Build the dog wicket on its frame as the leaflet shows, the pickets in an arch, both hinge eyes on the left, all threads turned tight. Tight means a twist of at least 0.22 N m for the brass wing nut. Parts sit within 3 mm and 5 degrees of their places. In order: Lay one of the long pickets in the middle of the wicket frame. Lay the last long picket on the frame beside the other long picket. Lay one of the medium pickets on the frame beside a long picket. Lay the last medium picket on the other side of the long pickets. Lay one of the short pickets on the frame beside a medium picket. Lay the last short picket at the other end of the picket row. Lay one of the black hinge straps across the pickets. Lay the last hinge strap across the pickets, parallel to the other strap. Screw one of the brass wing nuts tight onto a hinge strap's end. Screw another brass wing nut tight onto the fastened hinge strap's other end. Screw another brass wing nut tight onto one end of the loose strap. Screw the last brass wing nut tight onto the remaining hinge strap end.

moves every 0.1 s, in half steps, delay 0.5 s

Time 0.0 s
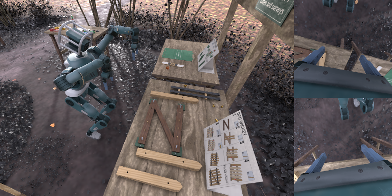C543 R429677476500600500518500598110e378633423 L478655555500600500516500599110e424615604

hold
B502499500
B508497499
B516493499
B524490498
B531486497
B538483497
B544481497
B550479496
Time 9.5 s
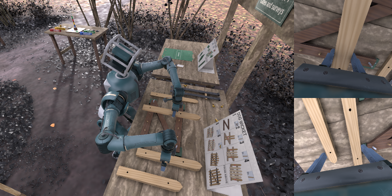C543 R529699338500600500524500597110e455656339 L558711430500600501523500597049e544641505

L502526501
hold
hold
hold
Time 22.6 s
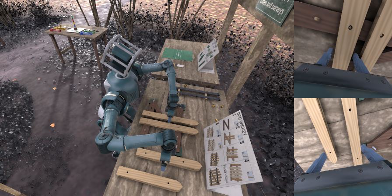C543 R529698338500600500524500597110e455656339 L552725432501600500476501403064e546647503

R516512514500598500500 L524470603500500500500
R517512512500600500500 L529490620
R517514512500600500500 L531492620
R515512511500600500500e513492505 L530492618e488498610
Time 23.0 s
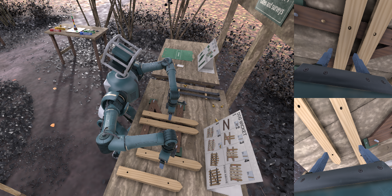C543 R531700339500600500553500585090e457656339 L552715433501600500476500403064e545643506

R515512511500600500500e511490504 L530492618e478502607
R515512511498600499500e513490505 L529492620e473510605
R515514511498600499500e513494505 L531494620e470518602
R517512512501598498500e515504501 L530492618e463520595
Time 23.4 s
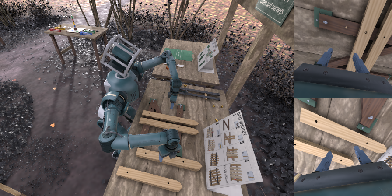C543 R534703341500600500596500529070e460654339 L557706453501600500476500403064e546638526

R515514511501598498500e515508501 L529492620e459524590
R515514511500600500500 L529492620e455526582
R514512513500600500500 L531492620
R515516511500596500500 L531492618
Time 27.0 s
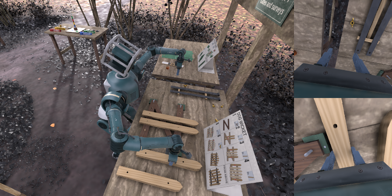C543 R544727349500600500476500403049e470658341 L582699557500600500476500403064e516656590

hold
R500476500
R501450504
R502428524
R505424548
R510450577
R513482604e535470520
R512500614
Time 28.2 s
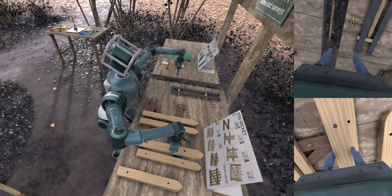C543 R545712362500600500476500403049e472653343 L582699557500600500476500403064e516656590

R513500616e562474553
R511498616e562478559
R512500614e561484563 L500502500
R514500615502502501500e560486571
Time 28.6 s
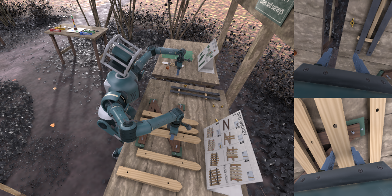C543 R548712387500600500476500403049e482647349 L583699557500600500476500403064e516656590

R513498616
R511498616
R513502612
R511514599
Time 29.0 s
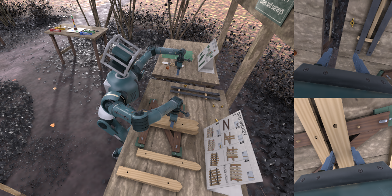C543 R550712412500600500476500403049e496642360 L582699557500600500476500403064e516656590

R507526578
R504538544
R502542513
R501528498
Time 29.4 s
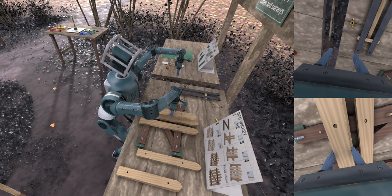C543 R553712437499600500475500403049e509640376 L583699557500600500476500403064e516656590

hold
hold
hold
hold
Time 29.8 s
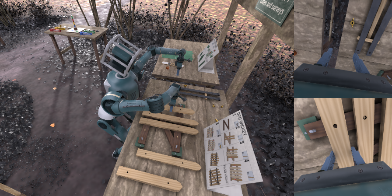C543 R555718451500600500475500403049e516642389 L583699557500600500476500403064e516656590

hold
R501500498
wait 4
R503500499
R503504499
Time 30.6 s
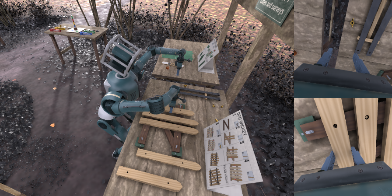C543 R555721450500600500475500403049e517644389 L583699557500600500476500403064e516656590

R501506498
R500508500
R500508500
R500510500
R500508500
R500508500
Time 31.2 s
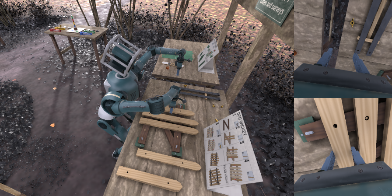C543 R555721450500600501475500403049e517645389 L583699557500600500476500403064e516656590

R500508500
R500510500
R500510500
R500506500
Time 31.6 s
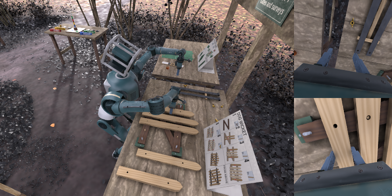C543 R555724450499600501475500403049e518646389 L583699557500600500476500403064e516656590

hold
hold
R500504500500500500515
hold
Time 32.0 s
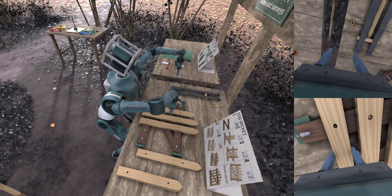C543 R555726450500600501475500403049e518647389 L583699557500600500476500403064e516656590

hold
hold
hold
hold
hold
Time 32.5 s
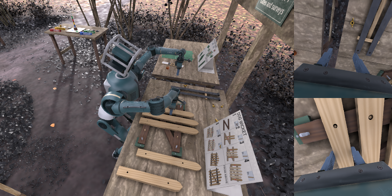C543 R555726450500600501475500403054e518647389 L582699557500600500476500403064e516656590

hold
R500476500
R499450496
R496432475
R493432447500500500506
R490456416e458476437
R487484394499500502500e451490422
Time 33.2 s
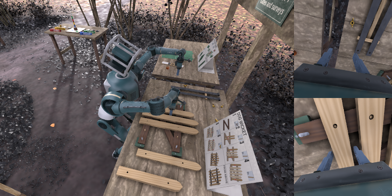C543 R555726450500600501475500403064e518647389 L583699557500600500476500403064e516656590

R487498384e448504417
R486500381e443510419
R485500383e440512427
R487502384e438516433
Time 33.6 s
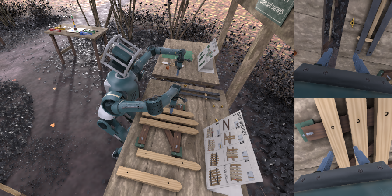C543 R555714444500600501475501403065e514641384 L583699557500600500476500403064e516656590

R487500384e437518438
R487500384e436520445
R487500384500498500500e438520452
R487500384
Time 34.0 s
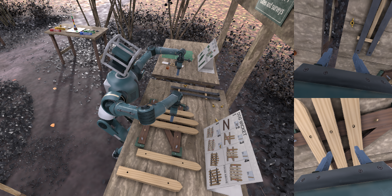C543 R552711421500600501475501403070e502641367 L583699557500600500476500403064e516656590

R485500383
R485500383
R487500384
R487502388
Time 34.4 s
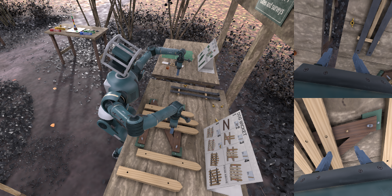C543 R549712395500600501475501403070e488645353 L582699557500600500476500403064e516656590

R489520409e477516488
R492538436e484512492
R497548465
R499546489
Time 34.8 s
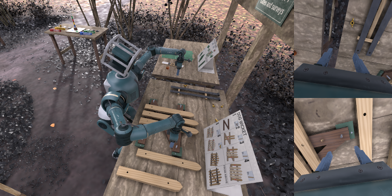C543 R546712370500600501476501403070e475650344 L583699557500600500476500403064e516656590

R500530500498500499500
hold
hold
hold
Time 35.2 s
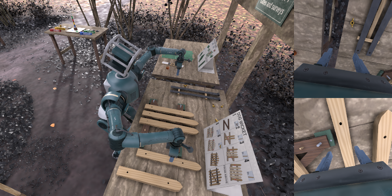C543 R543716350500600501476501403070e469654341 L582699557500600500476500403064e516656590

R503518503
R505538504
R504542501
R502534501
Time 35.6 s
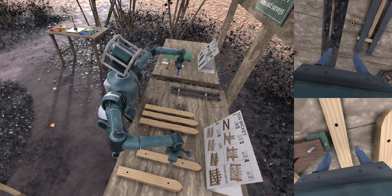C543 R543722349500600500476500403070e469657341 L583699557500600500476500403064e516656590

R500518500
R500518500500502500460
R500518500499502502460
R498516499499500502460
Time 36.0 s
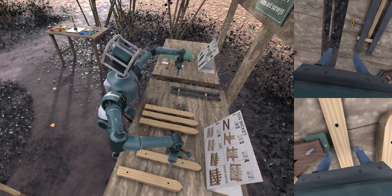C543 R543726349500600500476500403070e470658341 L583699557500600500476500403064e516656590

R498516493497500503460
R496516486495502502460
R496516488495502502490
R497516490495502502490
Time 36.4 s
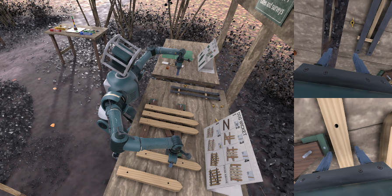C543 R544729350501600501476502403069e470659341 L582699557500600500476500403064e516656590

R496514492495502502490
hold
hold
hold
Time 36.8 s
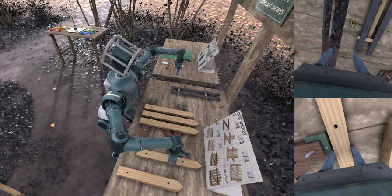C543 R544729351501600503476503403049e471659341 L582699558500600500476500403064e516656590

hold
R496492494
R496466494
R501426504
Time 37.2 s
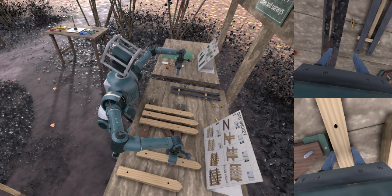C543 R544729350501600502476502403049e471659341 L582699557500600500476500403064e516656590

R500406519
R496430554
R496464587
R494486606
R494494612
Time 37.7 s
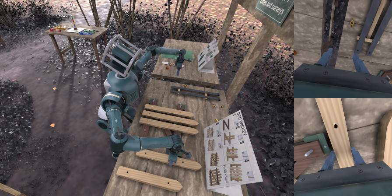C543 R543724349500600500475500403049e470658341 L583699557500600500476500403064e516656590

R494500612e537476521
R493504607
R494514593
R494528572502500501500
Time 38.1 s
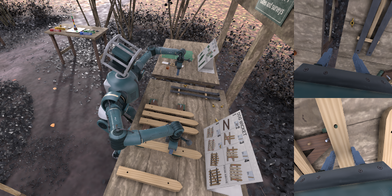C543 R543712363500600500475500403049e470653342 L583699557500600500476500403064e516656590

R497540539
R500542513
R500526500
hold
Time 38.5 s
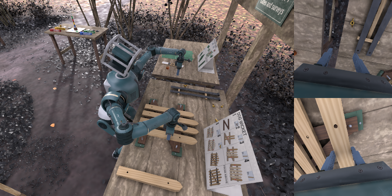C543 R541712387500600500475500403049e478649346 L583699557500600500476500403064e516656590

R500500500
hold
hold
hold
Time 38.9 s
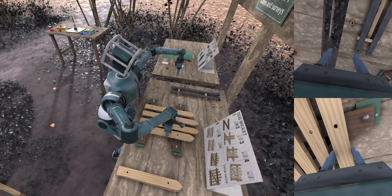C543 R541720394500600501475501403049e483650348 L583699557500600500476500403064e516656590

hold
R502498501
R503498499500502500500
R503498499499502497500
R502502501
R502506501
R500510500
R500510500
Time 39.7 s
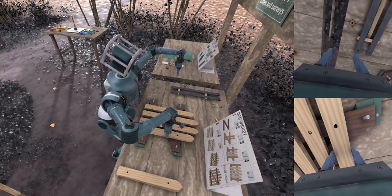C543 R541720394500600501475501403049e483650348 L583699557500600500476500403064e516656590

R500510500
R500512500
R500512500
R500510500
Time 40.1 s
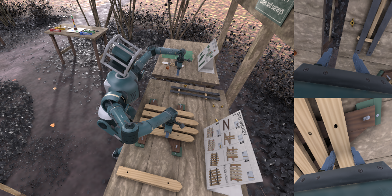C543 R542721394501600500474500403049e484651348 L583699557500600500476500403064e516656590

R500500500
hold
hold
hold
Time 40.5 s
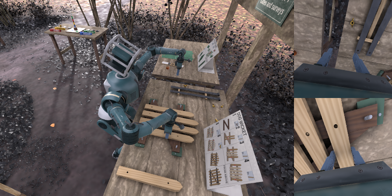C543 R541724394501600500474500403049e484652348 L583699557500600500476500403064e516656590

hold
hold
hold
R500502500501500498500
R500504500
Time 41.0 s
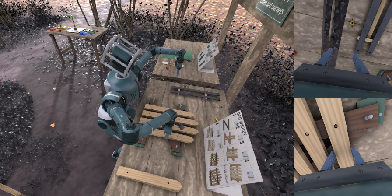C543 R541724394501600500474501403049e484652348 L583699557500600500476500403064e516656590

R500506500499500497500
R502508501
R502508501499500497500
R500500500500500500500
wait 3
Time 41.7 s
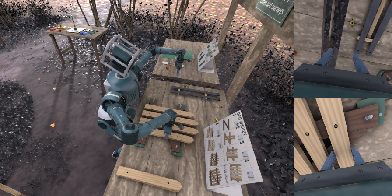C543 R541724394502600501474501403049e484652348 L582699557500600500476500403064e516656590

hold
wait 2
R500502500498500499500
R499506502
R499508502499500497500
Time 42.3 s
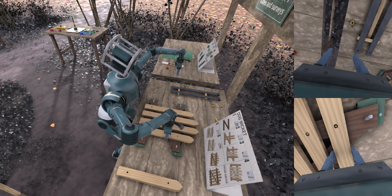C543 R542724394502600501474501403049e484652348 L583699557500600500476500403064e516656590

hold
R500500500499500502500
hold
hold
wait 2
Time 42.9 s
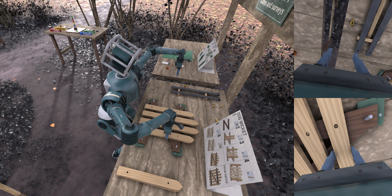C543 R542724394503600500475501403049e484652347 L582699557500600500476500403064e516656590

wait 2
R500504500502500501500
R499508502
R499508502500500500500
hold
R500500500
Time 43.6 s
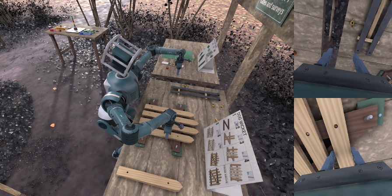C543 R542724394503600500475500403049e484652348 L582699557500600500476500403064e516656590

hold
hold
hold
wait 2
R500502500
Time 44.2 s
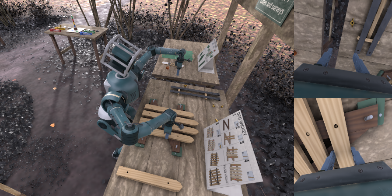C543 R542724394503600500475501403049e483652347 L583699557500600500476500403064e516656590

R498506499
R498508499500502500500
hold
hold
R500500500500500500500
hold
hold
hold
R500500500500500500515
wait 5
